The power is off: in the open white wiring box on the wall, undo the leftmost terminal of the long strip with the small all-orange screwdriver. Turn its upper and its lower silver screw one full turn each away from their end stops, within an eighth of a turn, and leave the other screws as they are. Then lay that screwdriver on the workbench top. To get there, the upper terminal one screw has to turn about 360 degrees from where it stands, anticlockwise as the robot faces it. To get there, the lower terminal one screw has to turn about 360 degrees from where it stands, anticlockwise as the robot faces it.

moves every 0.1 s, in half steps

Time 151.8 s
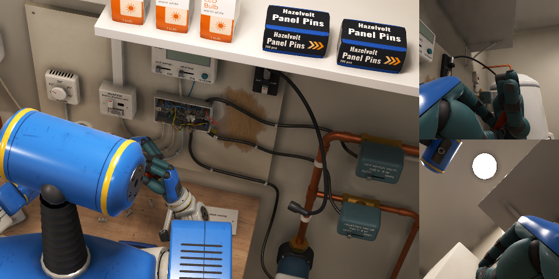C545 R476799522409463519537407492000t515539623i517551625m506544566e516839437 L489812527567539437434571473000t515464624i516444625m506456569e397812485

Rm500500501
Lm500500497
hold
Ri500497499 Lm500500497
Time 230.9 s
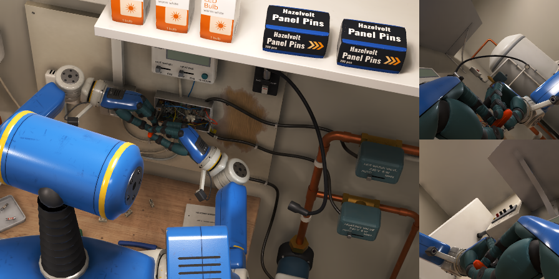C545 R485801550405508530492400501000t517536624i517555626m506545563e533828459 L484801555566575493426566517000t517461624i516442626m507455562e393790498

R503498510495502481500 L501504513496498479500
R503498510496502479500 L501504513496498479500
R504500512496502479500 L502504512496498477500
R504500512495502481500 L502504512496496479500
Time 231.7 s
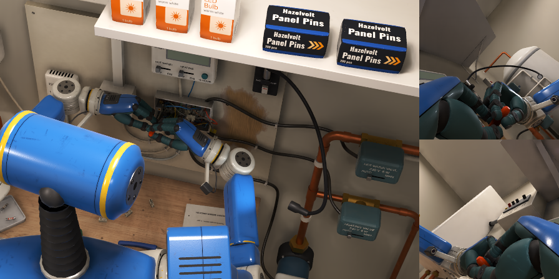C545 R485801551408525530475403505000t517539623i517555626m506545563e541826459 L485802555578562491439578514000t517459623i516443626m507455562e396797496

Rt500533482i506468482
L493500512
hold
R508502507
R509502506 L493500508
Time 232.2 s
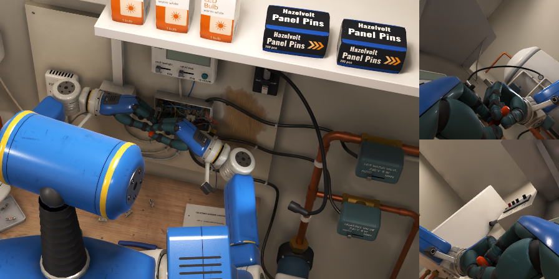C545 R485801551408525530475403505000t517539623i517555626m506545563e541826459 L485802555578562491440579514000t517459623i516443625m507455562e396797495

R507502505500500500500 L491500505
R507500503 L490500503
R506500502
hold
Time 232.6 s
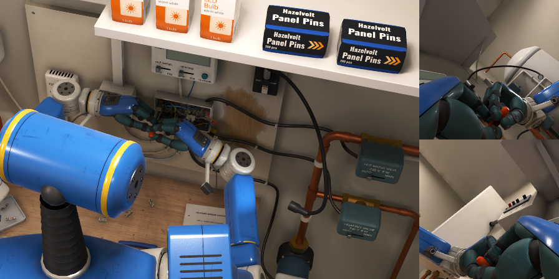C545 R485801551408525530475403504000t517539623i517555626m506545563e541826459 L485802555578562491440579513000t516459623i516443625m507455562e395798495

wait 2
Rt499527487i505473487 Lt501479490i506530484
Rt498523489i504477489 Lt500483493i504526487
Rt497520491i503480491 Lt500486495i504523490
Rt496518493i503482493 Lt499487496i503521491
Rt497516494i502483494 L492498503t499488496i502519492
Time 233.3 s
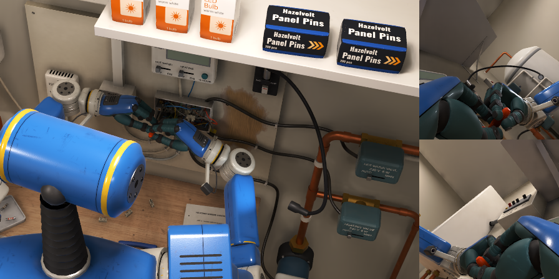C545 R485802551408525530475403505000t517539623i518556626m506545563e541826459 L485802555578562492440579513000t516460624i518443626m507455562e395798495

Rt496515494i500485494 Lt499489496i501518492
Rt496514494 Lt499490496i500517493
Rt497513495
Lt500491497
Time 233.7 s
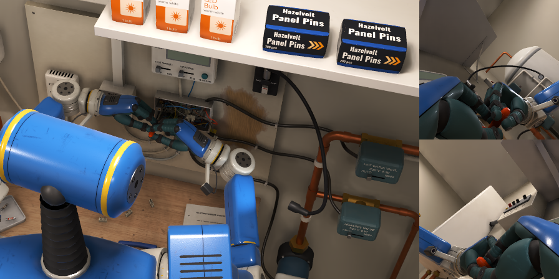C545 R485801550408525530475403504000t516538623i516556626m506545563e541826459 L485802555578562492440579513000t516461624i518443626m507455562e395798495

Rt497512495i503486495 Li501516493
Li501516494
Rt497511496 Lt500492497
R506498500i501488495
Ri501488496
R504496500t497510496
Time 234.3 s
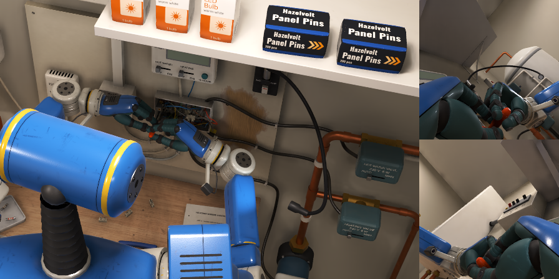C545 R485801550408525530475403505000t516538624i517556626m506545563e542826459 L485802555578562492440579513000t516461624i517443626m507455562e395798495

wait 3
Lt500494498i501513495
Lt499496499i500511496
Lt499497499i500509497
Li501508497m500500501
L490500503497500492500t500497499m500501502
L490502503496500483500t500498500i501507498
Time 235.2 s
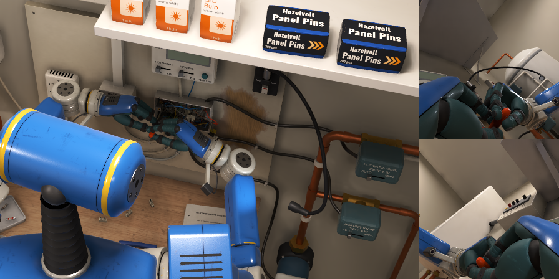C545 R485801550408525530475403505000t516538624i517556626m506545563e542826459 L485802555580559491442580513000t516462624i516441626m507455564e395798495

Rt497509497i501489496 L490504503495498474500m500501502
L490504503493498469500m500500502
L493504501492498467500i501507498m500500502
Ri502489496 L493506501492500467500m500500502
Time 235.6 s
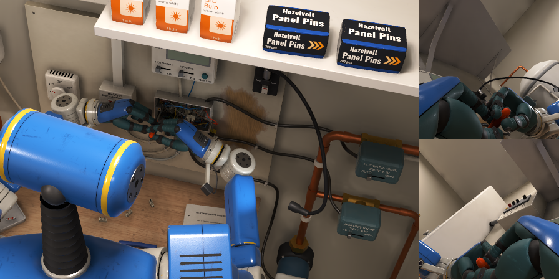C545 R485801550408525530475403505000t516537624i516556626m506545563e542826458 L485802555590542489459591509000t516462624i516441626m507456566e400804492

L493504501495500470500
L494504500495500474500t500499500
Lm500500501
L494500500499500493500t500499499
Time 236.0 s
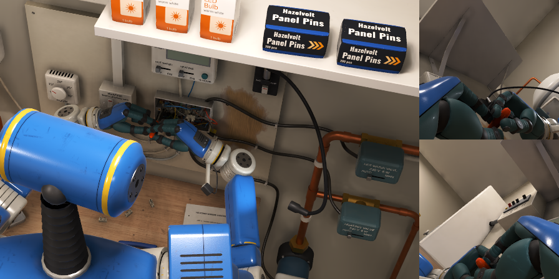C545 R485802550408525530475403505000t516537624i517555626m506545563e542826458 L485802555595529488472596506000t515462625i516441626m507456567e405806490

hold
hold
hold
L496498500
L498498499
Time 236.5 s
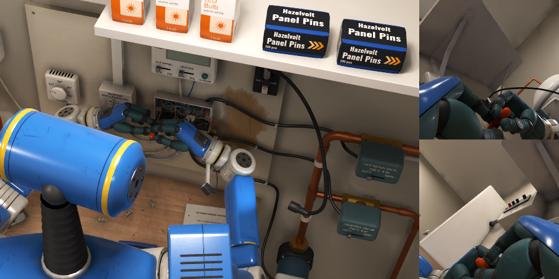C545 R485801550408525530475403505000t516537624i517555626m506545563e542826458 L485802555595528488473596506000t516462624i516441626m507456567e405806491

L501498498
L503498499
hold
hold
Lt500498500
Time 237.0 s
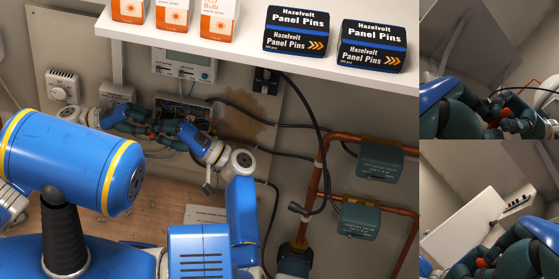C545 R485802550408525530475403505000t516537624i517555626m506545563e542826458 L486802555595528488473596506000t515463624i516443626m507456567e406806491

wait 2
Lt500499499i500502499
L496498499t500500499i500501500
Lt500503500i500498500
Lt500504500i500496500
Lt500504500
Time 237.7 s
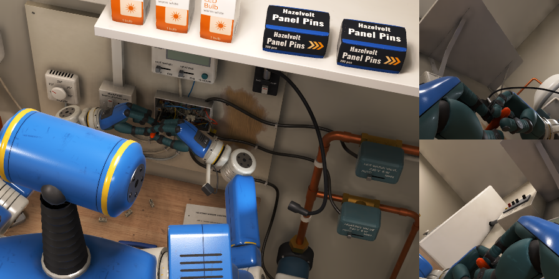C545 R485801550408525530475403505000t516537624i517555626m506545563e542826458 L486802555595528488473596506002t515465624i516440626m507456568e406806490

Lt500502500
Rt498511497
hold
L499496497m500500502
L497494497t500501501i499500500
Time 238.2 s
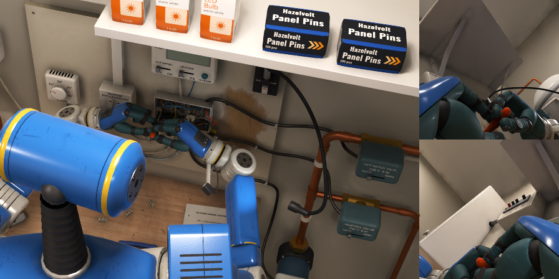C545 R486801550408525530475403505000t516537624i517555626m506545563e542826458 L486802555595528488473596506005t515467624i516438626m507456569e406806490

Lm500500502
L494494498t500501500m500500502
L494494498m500500502
L494494498m500500502e492494503
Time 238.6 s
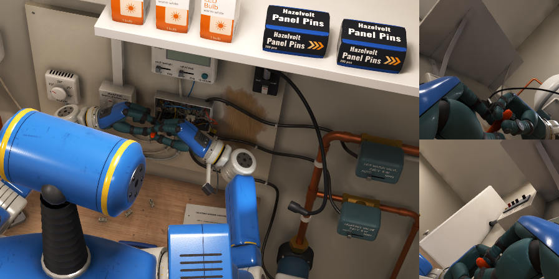C545 R486801550408525530475403505000t516537624i517555626m506545563e542826458 L485802555595528488473596506006t515468624i515438626m507456571e405806490

Lm500500502
Lm499500502
hold
Lm500500502
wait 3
L499496497
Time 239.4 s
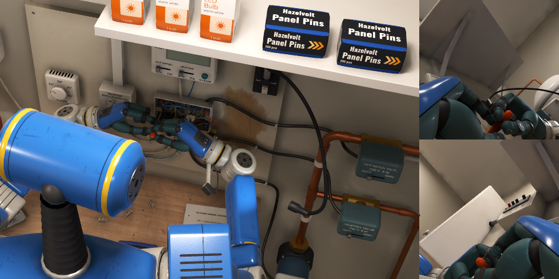C545 R486801550408525530475403505000t516537624i517555626m506545563e542826458 L485801555595528488473596506006t515468624i515438626m507456574e404806490

L497494497
hold
hold
hold
L499500497
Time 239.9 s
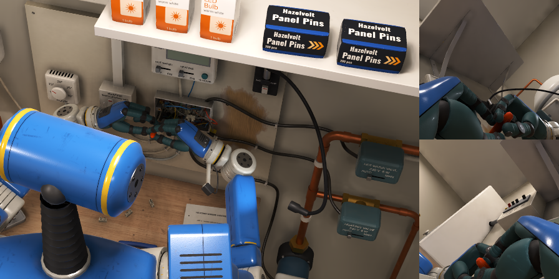C545 R486801550408525530475403505000t516537624i517555626m506545563e542826458 L485801555595528488473596506006t515468624i515438626m507456574e403806490

hold
hold
L499498497
Rt499511496i501491497
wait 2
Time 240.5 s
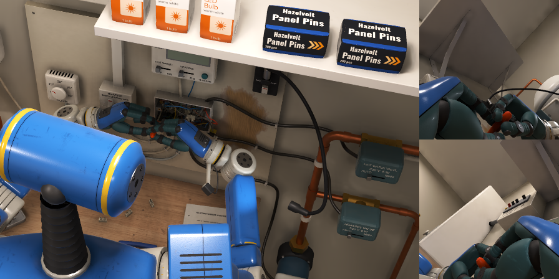C545 R486801550408525530475403505000t516538624i517555626m506545563e542826458 L485801554595528488473596506006t515468624i515438626m507456574e403806490

Lt500496500i501506500
hold
Lt500496500i501507500
Lt500496500i500501499
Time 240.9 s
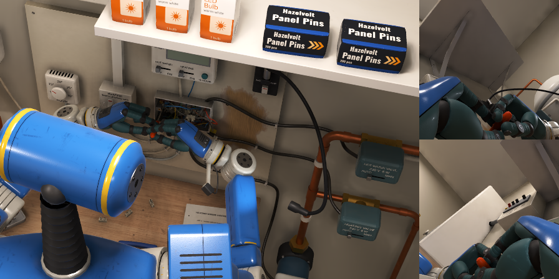C545 R486801550408525530475403505000t516538624i517555626m506545563e542826458 L485801554595528488473596506001t515465624i516442626m507456574e403806490

Lt500498499i501506498
Lt501491497i502512496m500500498
Lt501485494i503519493m500500497
Lt501483494i503520492m500500497
Lm500500497
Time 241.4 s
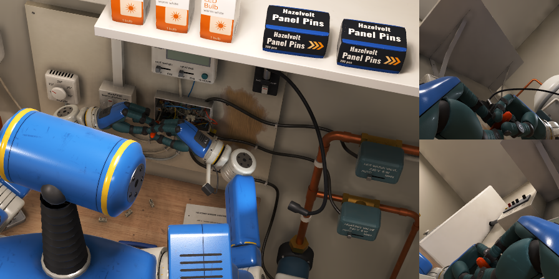C545 R485802550408525530475403505000t516538624i517555626m506545563e542826458 L485801554595528488473596506000t515463624i516444626m507456571e403806490

Lt502483494m500500497
Lm500500497
Lm500500497
hold
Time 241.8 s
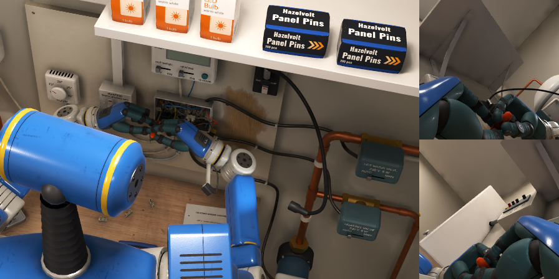C545 R485802550408525530475403505000t516538624i517555626m506545563e542826458 L485801554595528488473596506000t515463624i516444626m507456568e403806490

Lm500500497
hold
Lm500500497
hold
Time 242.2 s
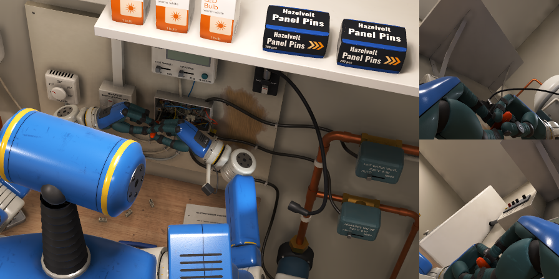C545 R485802550408525530475403505000t516537624i517555626m506545563e542826458 L485801554595528488473596506000t515463624i516444626m507456565e403806490

hold
Lm500499498
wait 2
Rt500505498i501495498 L500498500t503474489i506528487
Rt500501500i500499500 Lt504468484i507534481
Rt500498500i500502500 L499498502t504467483
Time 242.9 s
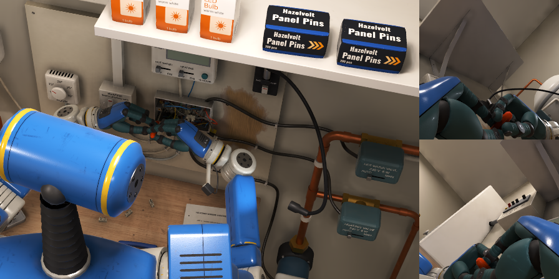C545 R486801550408525530475403505000t517536624i517556626m506545563e542826458 L485801555595528488473596506000t516463624i516444626m507455562e404806490

Rt499497500i499505500 L499498504i507535480
R505496498t499497500
R515494495
R527492492t500498499i500502500
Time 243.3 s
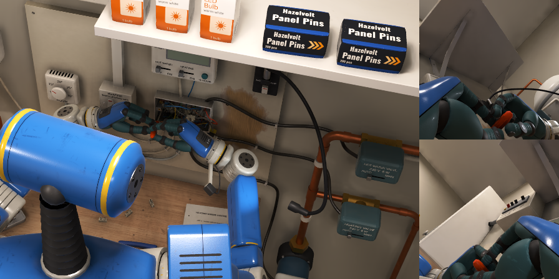C545 R487801550408525530475403505005t516532624i516560626m506545563e542826458 L485801555595528487473596506000t516463624i517444626m507455562e404806491

R536490486497498501500
R530498480487494506500t500501500i500502500m500500502
R519506473474488511500t499500501m500499507
R508512475466484514500i499501500m500499505
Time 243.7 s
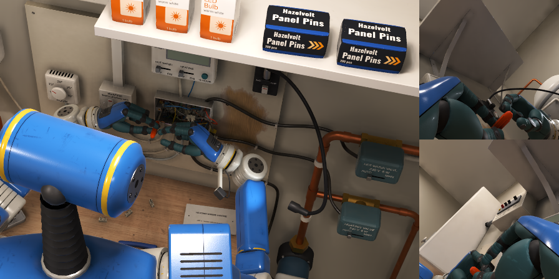C545 R493801545405524523479403514006t516532624i516562626m506544567e545826455 L485801555595528487473596506000t516463624i517444626m507455562e404806491

R504512480464482514500m500498505
R500512485464484514500m500498504
R499510487464484514500
R497508486464484514500m500500502e509498493
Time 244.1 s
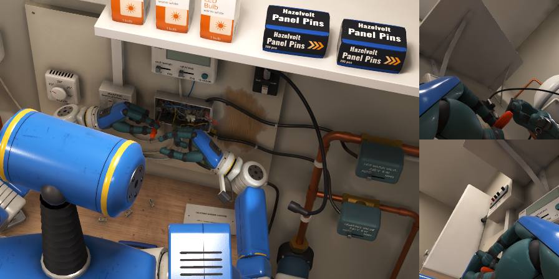C545 R493803542402518506486408535005t515532625i515562626m506542571e546827453 L485801555595528487473596506000t516463624i517444626m507455562e404806491

R499506487464482514500m500501502e510498496
R499506487464482514500e509500495
R498504488464482514500e504502495
R498504488464484514500m500501501e505500493 L499496502
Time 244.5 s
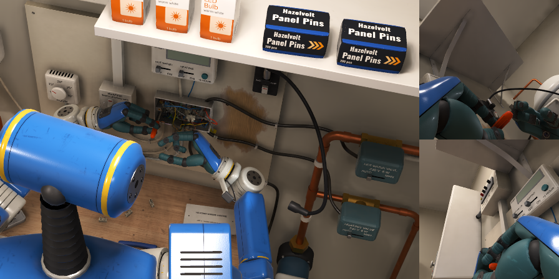C545 R493804539401508491489417555006t515532625i515562626m506543573e548827451 L485801555595528487473596506000t516463624i517444626m507455562e404806491

R498502488466484514500m500501501e494504493
R498502488466482514500m500501501e483510493
R497502490466482514500
R499502493464482514500
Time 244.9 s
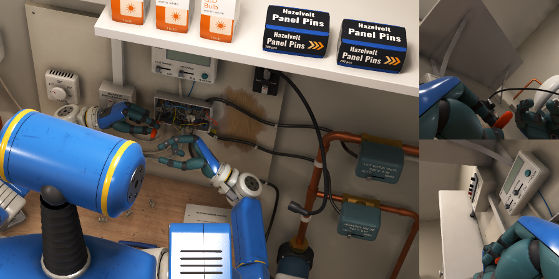C545 R492804536402495479489431572006t515532625i515562626m507543574e547829450 L485801555595528487473596506000t516463624i517444626m507455562e404806491

R499502493464482514500e485508494
R501500492466482514500
R499500493466482514500
R498500495466482514500
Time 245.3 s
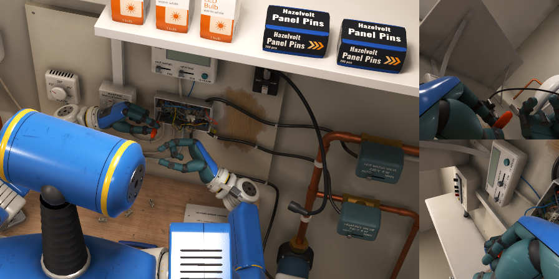C545 R493804535406481471485446583006t515532625i515562626m507544574e545830448 L485801555595528488473596506000t516463624i517444626m507455562e404806491

R500500496466482514500e484508496
R501500496466482514500
R499500497466480514500
R498500499466480514500e494502500
